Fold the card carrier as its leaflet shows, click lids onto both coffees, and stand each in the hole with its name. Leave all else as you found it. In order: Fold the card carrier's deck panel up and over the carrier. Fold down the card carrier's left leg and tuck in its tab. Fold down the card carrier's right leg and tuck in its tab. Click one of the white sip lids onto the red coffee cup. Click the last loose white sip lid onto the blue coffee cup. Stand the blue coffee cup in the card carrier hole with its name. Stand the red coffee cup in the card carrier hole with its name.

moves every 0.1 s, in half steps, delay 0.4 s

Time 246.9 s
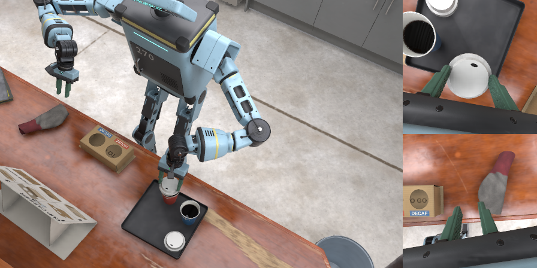C555 R377875556485593466408500539030e351824644 L499893461491597478408500538070e578838493

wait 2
L500502500
L500506500
L500510500
L500512500
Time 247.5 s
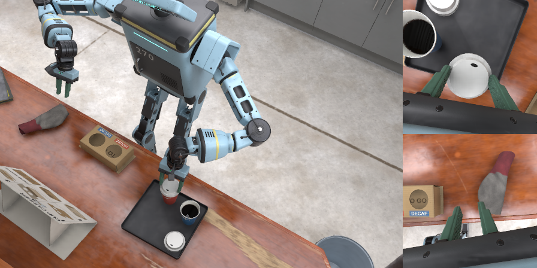C555 R377875556485593466408500539030e351824644 L500895461491597478408500538070e578839493

L500512500
L500512500
L500512500
L500516500
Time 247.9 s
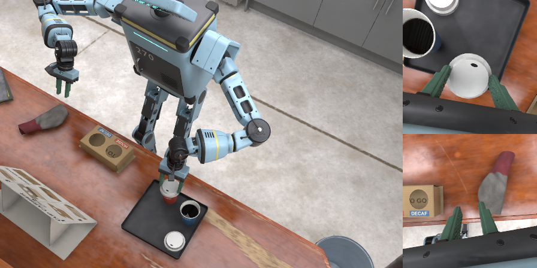C555 R377875556485593466408500539030e351824644 L500897461491597478408500538070e578839494

L500520500
L501524502
L501528502
L500502500
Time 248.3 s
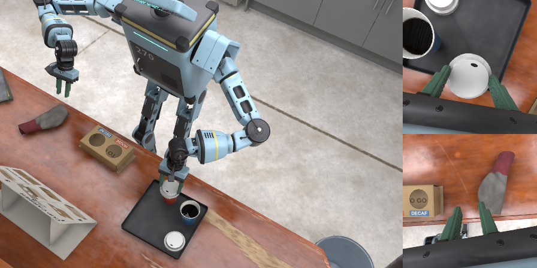C555 R377875556485593466408500539030e351824644 L499898461491597477408500538069e578840494

L500502500502500499500
hold
L500502500
hold
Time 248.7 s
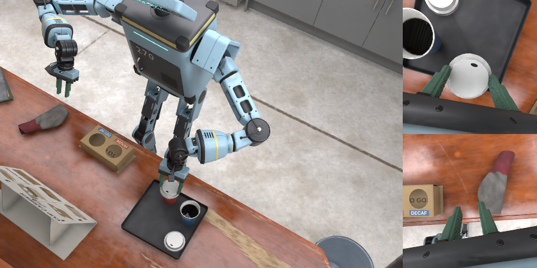C555 R377875557486593466408500539030e351824644 L500898461491597477408501538069e578840494

hold
L500502500500500500514
L500502500500500500510
hold
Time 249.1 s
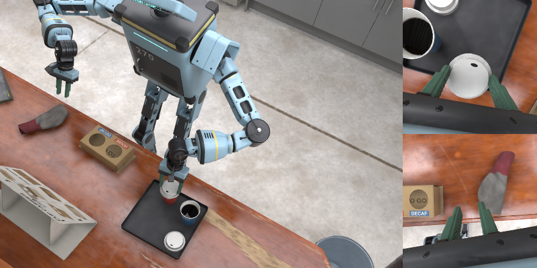C555 R377875556485593466408500539030e351824644 L499898461491597477408501538069e578840494

hold
L501490502
L501468502
L500460491500494500500
